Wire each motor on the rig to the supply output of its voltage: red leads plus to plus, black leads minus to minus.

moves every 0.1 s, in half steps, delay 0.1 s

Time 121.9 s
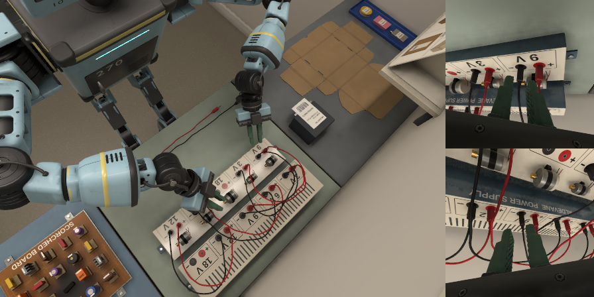C568 R508689286561576479523508597019e403628286 L542710345521577439597491522019e554643448

R408478517494482534500e453458499 L470480543534518492500e496452489
R410488517492482536500e462466501 L469484542535518494500
R413492514492482536500e468468503 L470484537534518492500
R417496512494482534500e470474503 L470490537534518492500
R420498512494482534500e478478504 L470490537534518492500
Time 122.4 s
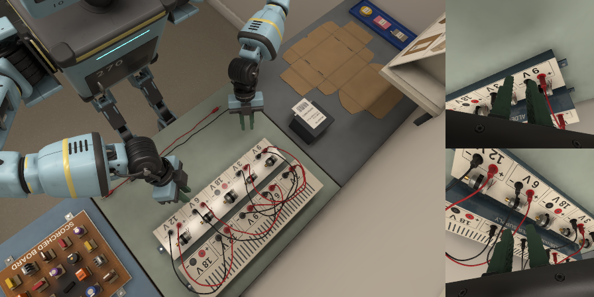C568 R487684291541589481505518598019e391617286 L535705356519589459598481503019e553631446

R420500512492484536500e482476505 L470488534534518492500
R420504512492484536500e485480505 L470492534535518491500
R423504512494482534500e489482506 L471492533534518492500
R424508510494482534500 L470494534534518492500
R424510510494484534500 L471496533534518492500
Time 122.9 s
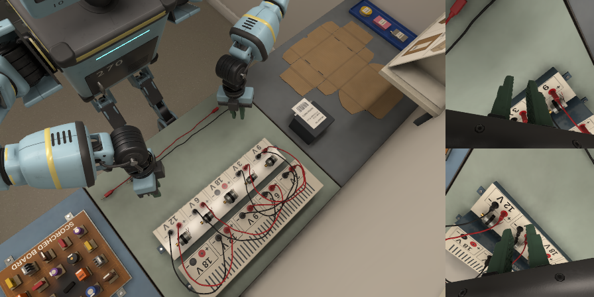C568 R463684294512597479480523595019e385611287 L526702366522597488594476477019e551623437

R426512512494484534500 L469500532534520492500
R427518510494482534500 L471502530534520492500
R428522512494482534500 L472504531534518492500
R431528511492484533500e508520494 L472508531534518492500
R434534511492484533500 L471514530534518492500
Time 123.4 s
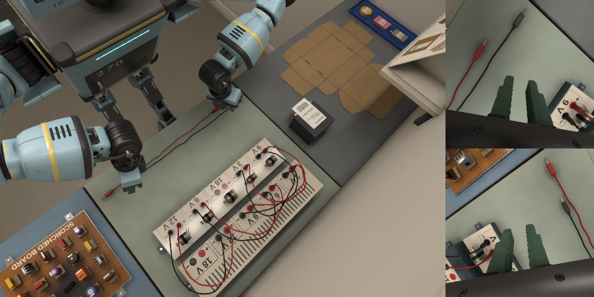C568 R443689297485595473458519589019e384610287 L518703375530595513586480454019e547619424

R435544510492482533500 L472520529532518491500e472504432
R437552511492482533500 L475526526532518491500e470508431
R440564511494484534500 L475534526534518492500
R443572511494484534500 L478540525534518492500
R444580509492482533500 L478548525534518492500
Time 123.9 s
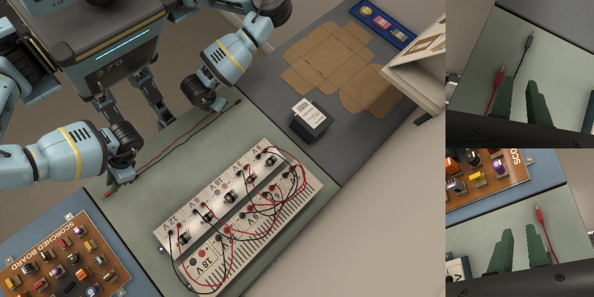C568 R426703300462585462441509580019e390616286 L511710383541584535575490435019e540621406

R447582509493484529500 L477554523531516492500
R465576506496490520500e529578491 L484556515520510496500
R485562502 L493550507508506497500
R496536502500498503500 L497532503
L500510500500500500500
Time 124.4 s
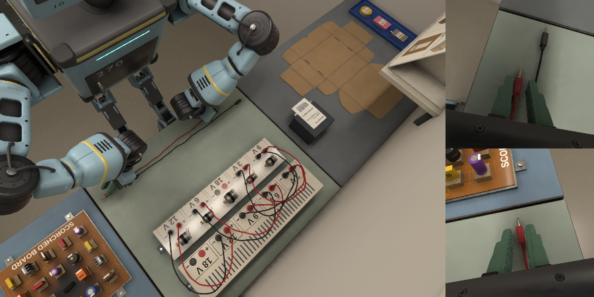C568 R417723302451575455432500574019e400633284 L507723387550574546568500427019e533634393

L500502500
hold
hold
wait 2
R500498500
hold
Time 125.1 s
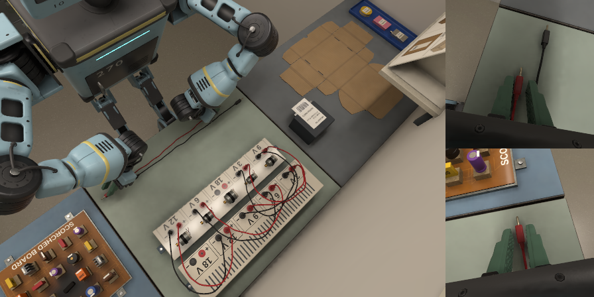C568 R417723302451574454432500573019e401634285 L507724387549574546568500427019e533635392

hold
hold
R500514497 L500512500e494502495
R500528494 L500524500
R501528496e501526499 L500524500
R500520500e496528496 L500518500
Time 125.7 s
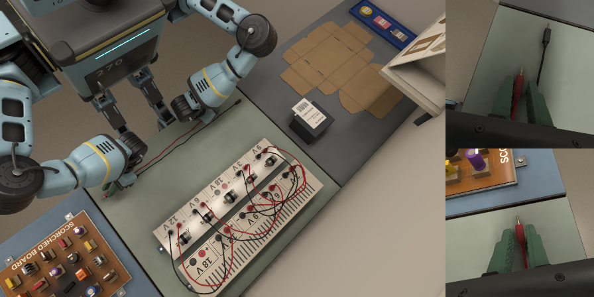C568 R417725301451574454432500573019e402635285 L507725387549574546568500427019e532636391

R500508500499500499500
hold
R500502500
R500502500500500500481 L500502500499500501481
hold
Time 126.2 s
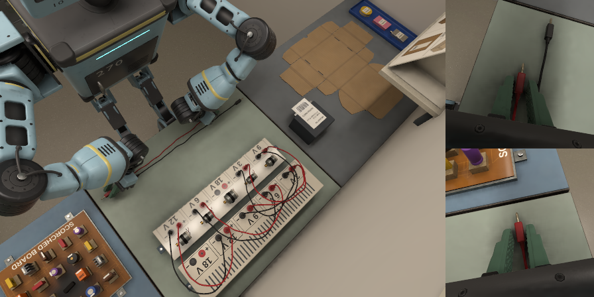C568 R417728301451574454432501573019e401639284 L507728387549574546568500427019e532638391

hold
hold
L500502500501500501500
hold
hold
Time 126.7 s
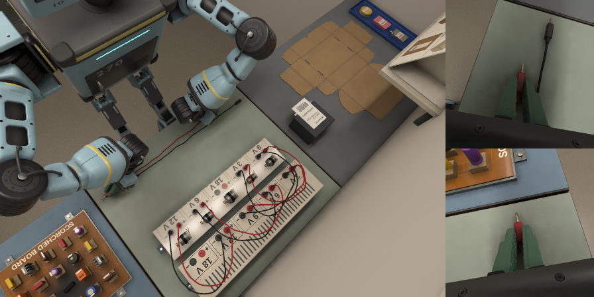C568 R417728301451574454432501573010e401639284 L507728387549574546568500427010e532638391

R501480499508500491500 L501480499492500509500
R504458498517500483500 L501458496484500518500
R509448492523502477500e407462485 L506448487477498523500
R516454485524502476500e393482485 L511454478476498524500
R524462476524502473500e397492492 L515460468475498526500
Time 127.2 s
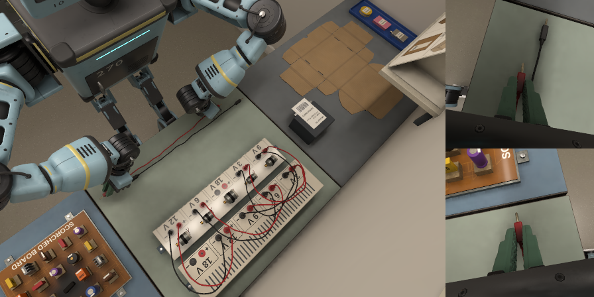C568 R418721300460583462432500573010e389633282 L507721385540583538568500427010e538631400

R527466473524504473500e412492500 L516466464473498527500
R528470471524504473500e422488503 L517470462473496527500
R529470473525504472500 L519470461475496526500
R531470471524506473500 L519470461475494526500e521496567
R533466468524508473500 L520464456473492524500
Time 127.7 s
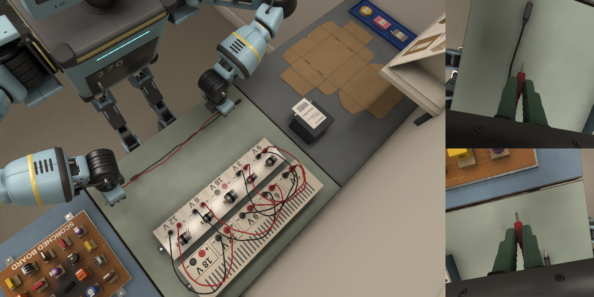C568 R426710293485598486435500576010e366631282 L512711375515598515571500429010e548626420

R535466469522510472500 L520466453473492524500
R536466471522512472500 L518466452473490524500
R539464471519514472500 L518464449475486523500
R541464469518516473500 L518464449474484520500
R543462469517518475500 L518464446474482517500
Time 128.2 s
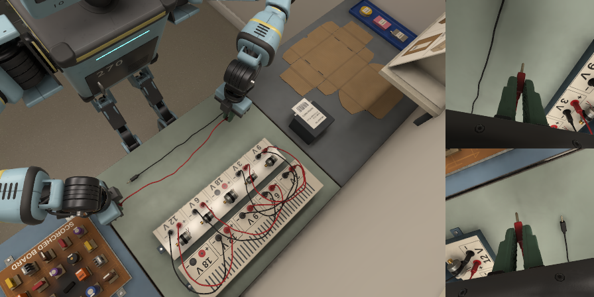C568 R436700284510599506443501582010e355632284 L517701362492599491578500437010e551626435

R545462470515522474500 L516462445474480517500e503502518
R551462470513524474500 L513466442475478516500
R555464468513524474500 L509468441477476514500
R560468468511526475500 L503476442478474513500
R564468466508528475500e521496494 L500478439477474511500
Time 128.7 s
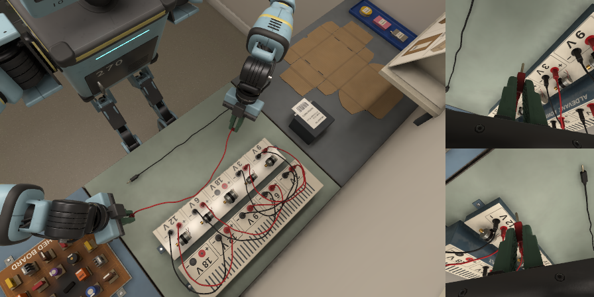C568 R449690276536592514462500592010e354633284 L521692347483593467589500454010e552628439

R569470465506528478500e528490495 L498482439476474509500
R571472464506528478500 L496486438478472507500
R576472465503530479500 L492488437479472506500e494492471
R579478465502532480500 L490494438480470504500
R581476462500532479500 L488494438480470504500
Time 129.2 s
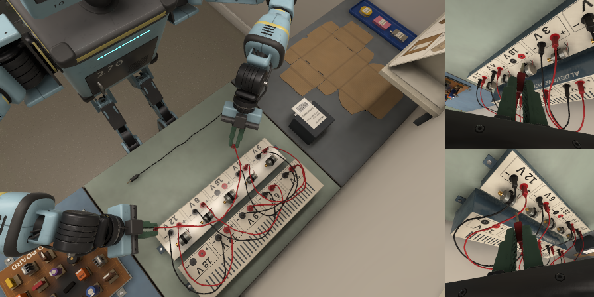C568 R466683267555583508485500599010e362632282 L520688332486584447597500475010e552629433

R581478462500532479500 L488498438480470504500
R581480462499532480500e555488498 L489500437480470501500
R580488464497532482500 L489506440482470500500
R576506465496532483500 L489528443483470498500
R565530469495530485500 L491550450486472498500
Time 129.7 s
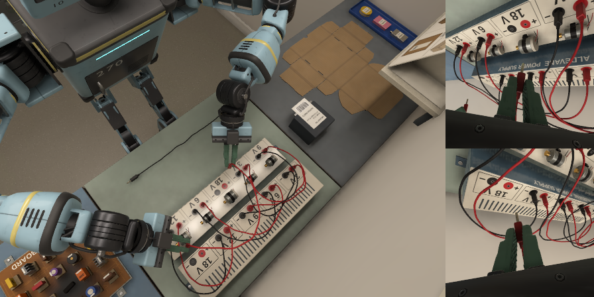C568 R490678256569571488518500598010e376630281 L516688313504571430600500506010e549631421

R538558481495520490500e543516500 L495576469490480499500
R514578493498510496500e524520500 L498590490496488499500
R500576500500506500500e514524499 L500586503499494499500
R499554501500504500500 L500564503500496500500
R499530501 L501536501500498500500
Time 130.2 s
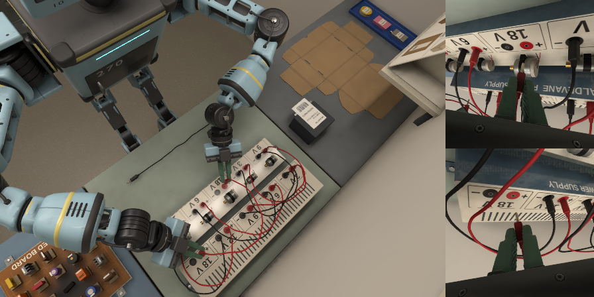C568 R497692253571567477531500595010e386634281 L515707308514567427598500519010e546648412

hold
hold
hold
hold
R500502500 L500502500
R501512499 L499508499
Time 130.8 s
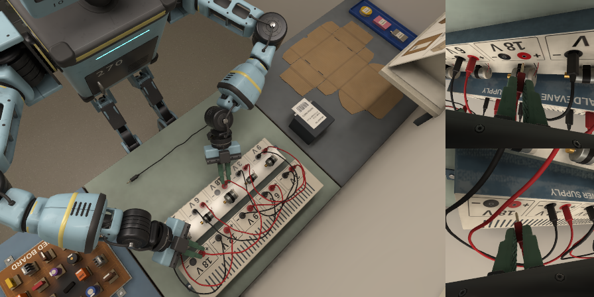C568 R497696253571567476532500595010e387636281 L515711308515567427598500520010e545651411

R503520497 L499516499
R501526499 L499524499
R500528500 L500528500
R500528500 L500528500
R500530500 L499530501
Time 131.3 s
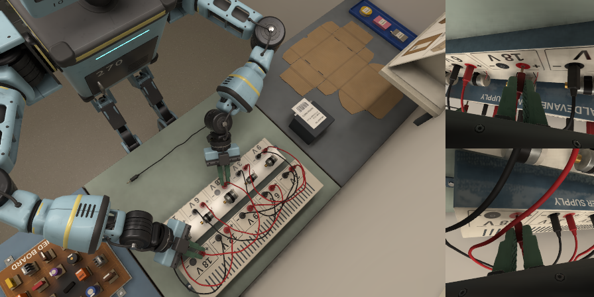C568 R497701253571566476531500595010e387639281 L515716308515566427598500520010e545655411

R500534500 L500530500
R500534500 L500532500
R500540500 L500534500
R500538500 L500532500
R500534500
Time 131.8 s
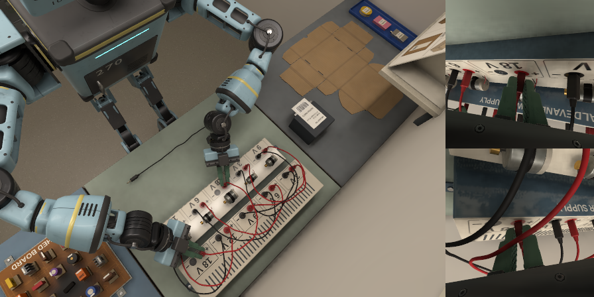C568 R497704253572565476532500595010e388642281 L515718308516565425598500520010e544658411

R500536500 L500530500
hold
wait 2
R500518500 L500512500
R500502500 L500498500
R500498500 L499496501
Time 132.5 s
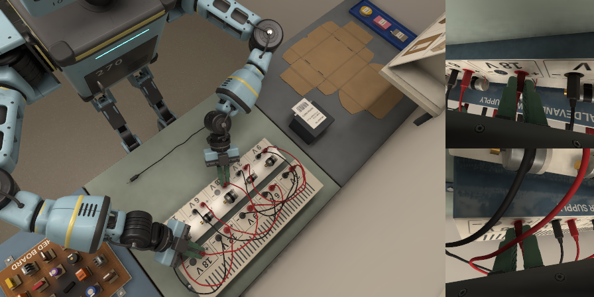C568 R497704253572565476531500595010e387642281 L515718308515566426598500520010e544658412

hold
L499496501
hold
R500498500499500501510 L499496501500500500510
R500502500500500500509 L499498501500500500509
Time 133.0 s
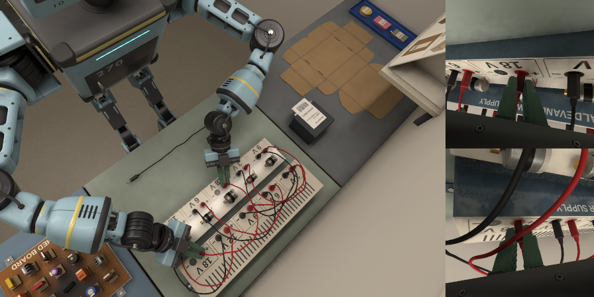C568 R497704253571567477531500595010e388641281 L515718308515567427598500520010e544657411

L499500501
R497506500
hold
R500504500
hold
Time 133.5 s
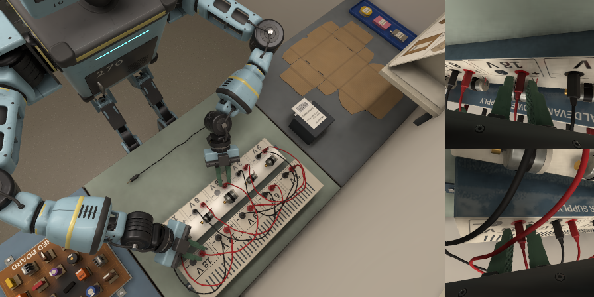C568 R497704253571566477531500595019e388641281 L515718308515567427598500520019e544657411

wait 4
R499502501
hold
hold
hold
R481482507499498504500 L498492511504502498500
R458462514498496509500 L496480523508504497500
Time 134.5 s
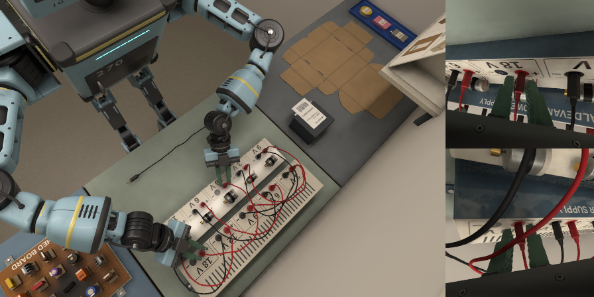C568 R497704253571567477531500595019e388642281 L515718308515567427598500520019e544657411

R439442518497494513500 L495468533511506496500
R429438526497492519500e436448503 L494466543517508496500
R426440536496490523500e444444506 L499466555522512493500e512430516
R429452544495486530500 L501468565529516491500e511426521
R436466548495484533500 L507474570532516491500e510434528
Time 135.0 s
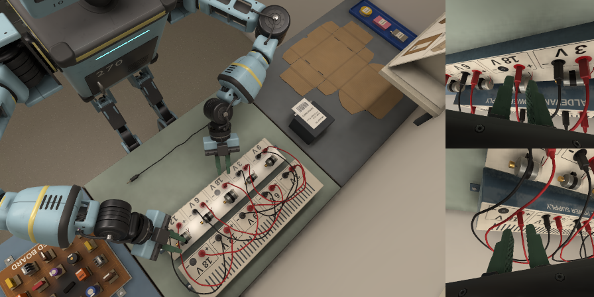C568 R482690259563575478525507597019e373630281 L514711318513575435599493513019e547646415

R444476549494482534500 L510480570533516489500e506442524
R451488547494482534500 L513484570533518489500e504446525
R455492548495482536500 L513486570533518489500
R459494549495484536500 L514488569533518489500
R462498549494484534500 L514490569533516489500
